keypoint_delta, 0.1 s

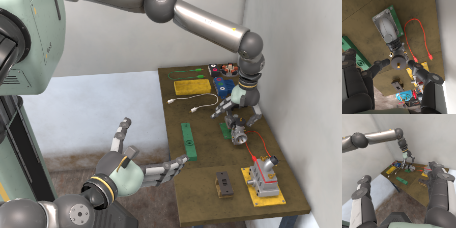R -46 494 493, 52 14 84, 77 35 -53, 126, tips 0 -75 145, 23 74 147, 0 74 147, -23 74 147. L 238 743 859, -1 100 -1, 92 1 -40, 39, tips 0 29 144, 23 -93 136, 0 -28 146, -23 -95 136. Camera 1575, -1 64 77, 100 1 0

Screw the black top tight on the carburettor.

R500500500500500499500500499 L500498499511501527492501478t500500500i500492494m500500500r500494495
